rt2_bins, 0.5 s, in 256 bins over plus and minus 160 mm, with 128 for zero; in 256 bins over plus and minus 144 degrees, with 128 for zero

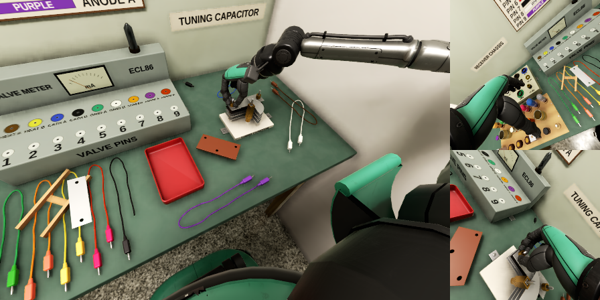R 506 -286 885, 0 1 -100, 91 41 1, 7, tips 15 35 124, 24 58 125, 7 58 125, -10 40 65, -21 39 59. L 320 378 1071, 0 0 -100, -100 0 0, 96, tips 15 12 123, 21 -106 124, 4 -106 125, -13 -107 122, -28 -104 102. Base. Head -28 47. Camera 134 -37 1260, 49 -32 -81, -46 -89 7

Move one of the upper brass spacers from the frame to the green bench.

0 128 128 148 128 128 128 255 128 127 129 128 127 129 128 128 128 128 128 126 128 129 126 128 128 128 128 128 128 0 128 128 128 128 128 128 128 128 128 128 128 128 128 128 128 128 128 128 128 128
